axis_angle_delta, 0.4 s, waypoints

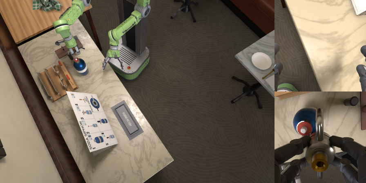R 565 17 1055, -1 0 -100, -51 -86 0, 26, tips 20 -21 145, 18 21 145, -18 21 145, -18 -22 145. L 456 248 900, 53 24 -81, 69 -68 25, 126, tips 18 73 147, 18 -73 147, -18 -73 147, -18 73 147. Base. Camera 872 798 2180, -27 -20 -94, -60 80 0

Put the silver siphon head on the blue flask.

right position: 2.3 2.2 0.4; rotation: 0.01 -0.02 1.00 18.3; gripper: 1.1; thumb: -0.2 2.3 -1.0; index: 0.3 -3.6 -1.8; middle: 0.3 -3.4 -1.7; ring: 0.3 3.6 -1.8
left position: -0.1 -9.1 -0.1; rotation: 0.32 -0.50 -0.80 30.8; thumb: 0.0 0.0 0.0; index: 0.0 0.0 0.0; middle: 0.0 0.0 0.0
base: 0.0 0.0 0.0
